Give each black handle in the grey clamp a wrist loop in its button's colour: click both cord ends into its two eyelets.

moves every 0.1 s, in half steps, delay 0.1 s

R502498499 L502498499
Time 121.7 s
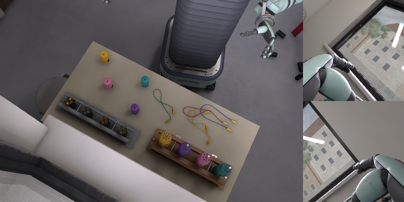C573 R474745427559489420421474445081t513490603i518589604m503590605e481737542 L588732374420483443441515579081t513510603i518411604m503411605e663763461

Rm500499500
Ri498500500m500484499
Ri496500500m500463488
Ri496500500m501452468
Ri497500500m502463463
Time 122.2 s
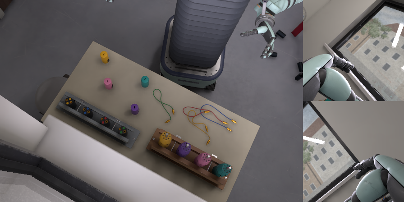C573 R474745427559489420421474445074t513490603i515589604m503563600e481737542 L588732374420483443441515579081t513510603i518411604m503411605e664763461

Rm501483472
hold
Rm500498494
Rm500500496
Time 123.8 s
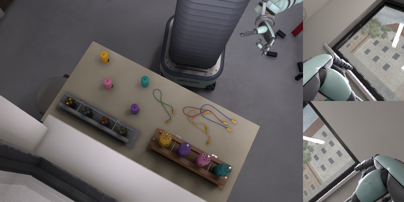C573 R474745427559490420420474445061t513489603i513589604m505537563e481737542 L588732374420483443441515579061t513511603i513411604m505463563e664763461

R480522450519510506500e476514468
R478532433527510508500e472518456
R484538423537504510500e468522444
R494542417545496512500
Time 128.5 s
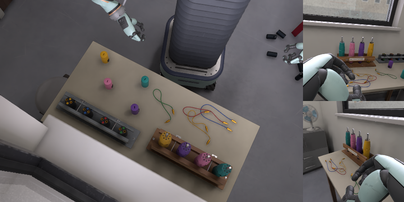C573 R497763399570571508511500401006t514526590i515553591m505537562e460744490 L626762379426564521532506594006t515474590i515448591m505464562e702725455

L510502502505512484500t500501501
hold
hold
hold
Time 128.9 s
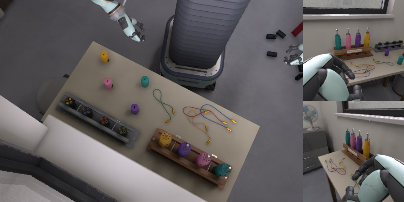C573 R497763398570571508511500401007t514525590i515554591m505537562e460744490 L628763379435570528540500592007t514475591i515446591m505463562e702720450

hold
hold
R497498504 L499496503
hold
R499496503 L499496503
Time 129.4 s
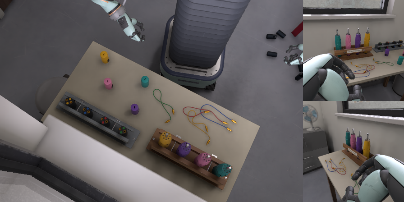C573 R497763399570571508511500401007t514525590i515554591m505537562e460744490 L628763379435570528540500592007t514475591i515446591m505463562e702720450

hold
L499496503
hold
B504495495
B512487487
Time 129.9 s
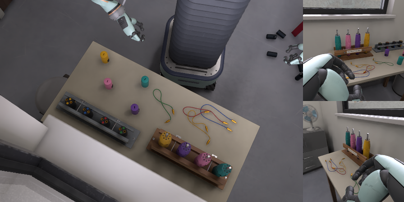C573 R497763399570571508511500401007t514525590i515554591m505537562e460743490 L628763379435570528540500592007t514475591i515446591m505463562e703720450

B520477479
L487498493501502497500 B527469471
B533462464
B537457459
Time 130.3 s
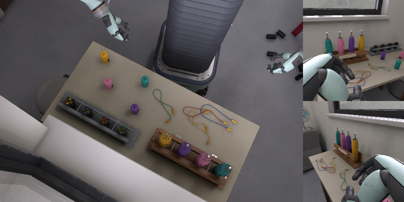C573 R478762398570571503504500400007t514525590i515554591m505537562e450743491 L608762368437570533547500588007t514475591i515446591m505463562e690720435

B539453456
B540452455
B539453456
B537456458
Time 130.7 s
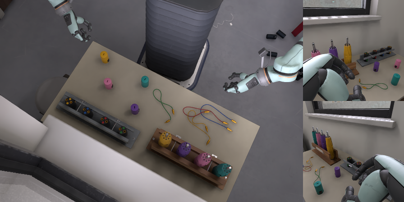C573 R443763397570571493490501401007t514525590i515554591m505537562e429743495 L567763351443571542559500581007t514475591i515446591m505463562e659720407

B533461462
B528467469
B521475477
B514484485
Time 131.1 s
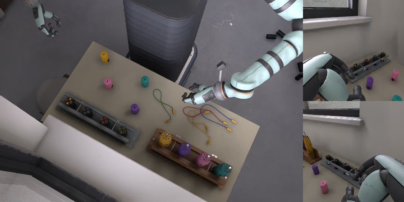C573 R415763402569571486479501402007t514525590i515554591m505537562e411743501 L533763342448571548567499574007t514475591i515446591m505463562e630720387

B506493493
hold
hold
hold
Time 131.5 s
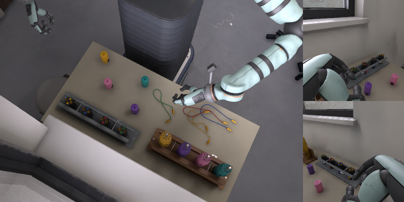C573 R411763403569571484477500403007t514525590i515554591m505537562e407743503 L528762341449571549569500573007t514475591i515446591m505463562e622719383

hold
hold
hold
hold
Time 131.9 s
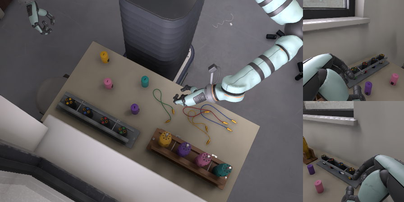C573 R411763403569571484477500403007t514525590i515554591m505537562e407743502 L528763341449571549569500573007t514475591i515446591m505463562e622720382

hold
R504496503
hold
R500506500e488494504 L500506500e500510500
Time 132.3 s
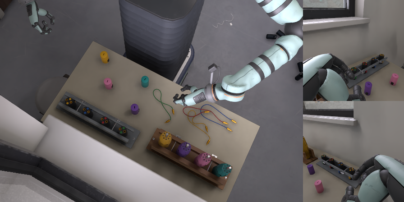C573 R411763403569571484477500403007t514525590i515554591m505537562e407743502 L528763341449571549569500573007t514475591i515446591m505463562e622720382

R498520501e476492510 L498520501e500526500
R499534503e473502512 L499534503e500540500
R501544502e475512509 L501544502e500548500
R501552502e480518506 L501552502e498554501
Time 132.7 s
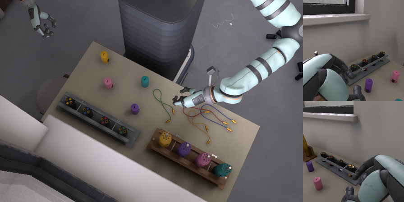C573 R411770403569571485477501403007t514525590i515554591m505537562e403743504 L528769341449571549569500573007t514475591i515446591m505463562e622725383

R501544502500500500500e484522504 L501544502500500500500e499548498
R501540502e486524503 L501540502e501542497
R501540502e488524502 L501540502e501542497
R499536503e488522502 L501536502e501538497
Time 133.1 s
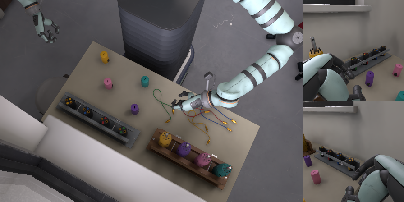C573 R411781403569571485477501403007t514525590i515554591m505537562e399748504 L528781341449571549569499573007t514475591i515446591m505463562e622736382

R501532502e488522502 L501532502e501536497
R501530502e487520500 L501530502e503536496
R501522502e483514502 L501522502e504530495
R501508502e486502503 L501508502e504518498
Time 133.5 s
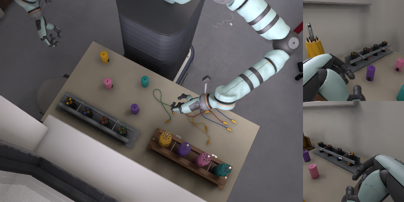C573 R411789403569571485477501403007t514525590i515554591m505537562e396753505 L528788341449571549569499573007t514475591i515446591m505463562e622744382

Re494494501 Le502506499
hold
hold
hold
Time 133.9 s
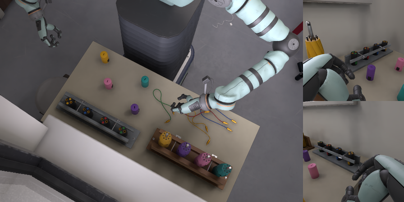C573 R411789403569571484477501403007t514525590i515554591m505537562e394752505 L528789341449571549569500573007t514475591i515446591m505463562e623746382

L501504497498486501500
L501508493496470500500
L503512494496468502500
L506514494499470503500
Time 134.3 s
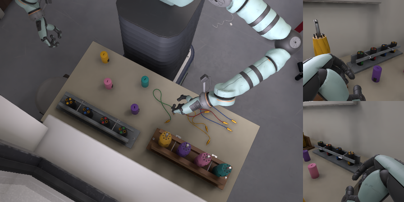C573 R411789403569571484477501403007t514525590i515554591m505537562e394752505 L528790339442571540558501582007t514475591i515446591m505463562e624745383

L505516497501474502500
L504516498501478502500
L505520497501476502500
R501498502 L505520497501476502500
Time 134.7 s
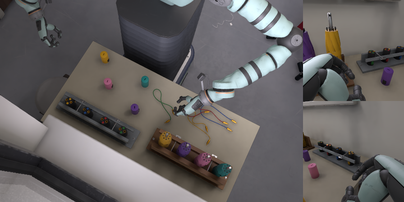C573 R411789403569571484477501403007t514525590i515554591m505537562e394753505 L529794338434570528541501591007t514475591i515446591m505463562e626744385

L506524499503472501500
L506528499503468501500
L506532499501466502500
L506534499503464501500
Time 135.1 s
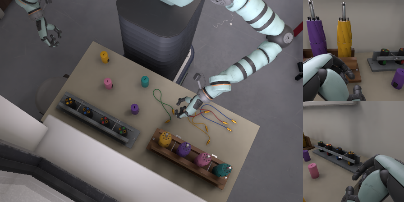C573 R411789403569571484477501403007t514525590i515554591m505537562e394752505 L530800337429569514519500598007t514475591i515446591m505463562e624758396

L506534499502462499500
L504534503502462499500
L502534504502464499500
L501532502501464497500
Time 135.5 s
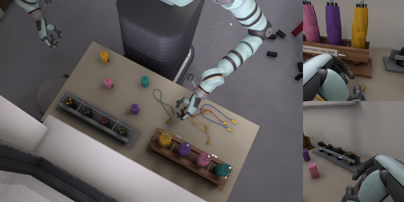C573 R411789403569571484477501403007t514525590i515554591m505537562e394753505 L531809336427568495491497600007t514475591i515446591m505463562e613777413

L499532503498464496500
L499530503498464496500
L499530503497466495500
L499526503497470495500e425522547
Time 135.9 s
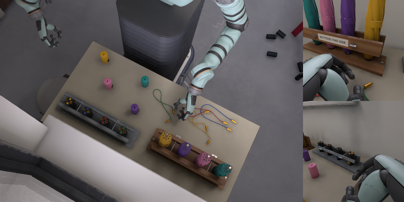C573 R411789403569571484477501403007t514525590i515554591m505537562e394753505 L531816335433570475464498593007t514475591i515446591m505463562e595789429

L499514503498482496500e459510524
Le486502508
L503498501498498501500
hold
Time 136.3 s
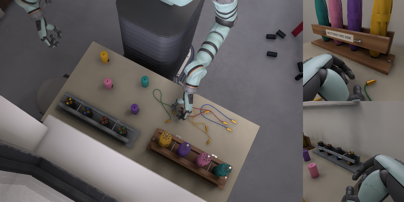C573 R411789403569571484477501403007t514525590i515554591m505537562e394753505 L530819336437571467454500589007t514475591i515446591m505463562e584792435

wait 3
L502498499
hold
hold
L485502485e503506471
L469510471502502499500e501508450
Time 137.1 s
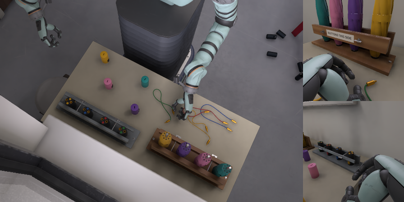C573 R411789403569571484477501403007t514525590i515554591m505537562e394753505 L530819335437570467454501589007t514475591i515446591m505463562e584792435

L472518472e499506451
L480522479e496504466
L489522488501502502500e498502479
L495516496e502500487
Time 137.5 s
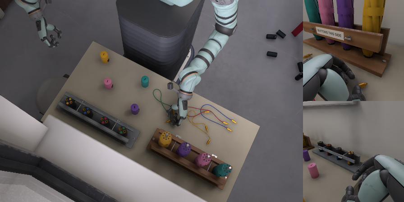C573 R411789403569571485477501403007t514525590i515554591m505537562e394753505 L524823330437571468454500589007t514475591i515446591m505463562e584794426

L499512498e502500492
L500510500e500500496
hold
hold
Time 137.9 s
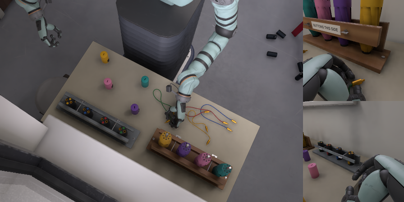C573 R411789403569571484477501403007t514525590i515554591m505537562e394753505 L523827329437571468455500589007t515475590i515446591m505463562e584794424

Lt500497500i500502501
Lt500495500i501504501
hold
Li501505500
Li500505500
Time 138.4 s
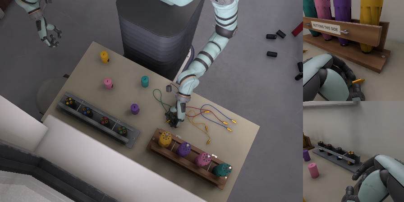C573 R411789403569571484477501403007t514525590i515554591m505537562e394753505 L523827329437571468455500589002t515471590i516449592m505463562e584794424

Lt499498500i500505500
L503500501t500502499i500501499
Lt500499498i500503498m500500499
Lt500496497i500504496m500500497
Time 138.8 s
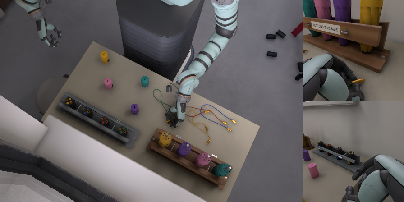C573 R411789403569571484477501403007t514525590i515554591m505537562e394753505 L523827329437571468455500589000t515470591i516452592m505463562e584794424

hold
Lt500495498i501505498m500500497
Lm500500497
hold
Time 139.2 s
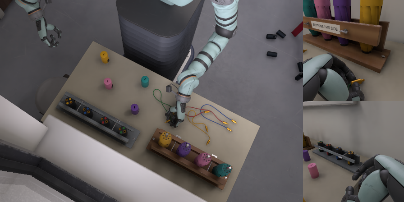C573 R411789403569571484477501403007t514525590i515554591m505537562e394753505 L523827329437571469455500589000t515470589i516453590m505463559e584794424

Lt500495498m500500497
hold
hold
L503490501m500500498
L501480502499502498500
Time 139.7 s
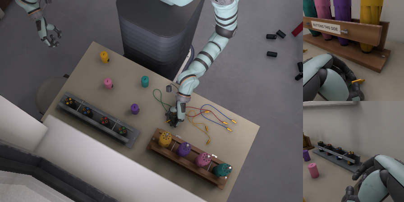C573 R411789403569571484477501403007t514525590i515554591m505537562e394753505 L523827329437571469455500589000t515470589i516453591m505463556e584794424

L494468506496506493500t500496499i500503499m500500498
L487462509494510485500t500498500i500502500m500499499
L482466512491516480500m500499501
L477472512491520475500m500500502
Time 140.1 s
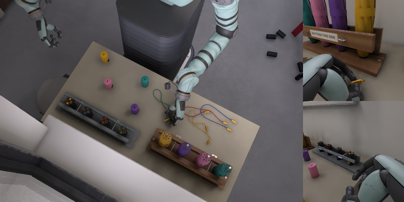C573 R411789403569571484477501403007t514525590i515554591m505537562e394753505 L522821330440574470459504591000t515470590i515453592m505463554e584793423

L473476510490522473500t501497499i501503499e510498468
L472478506489524472500
L472480503489524472500
L473480501490524473500
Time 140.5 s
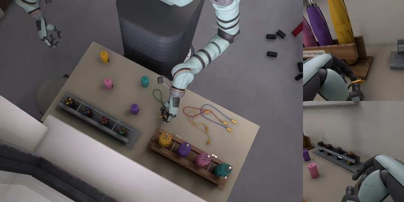C573 R411789403569571484477501403007t514525590i515554591m505537562e394753505 L516817332452583473477518596000t515470590i516453592m505463555e586793417

L474480498490524473500
L472478494490524473500
L471478493490524473500
L472478490490524473500
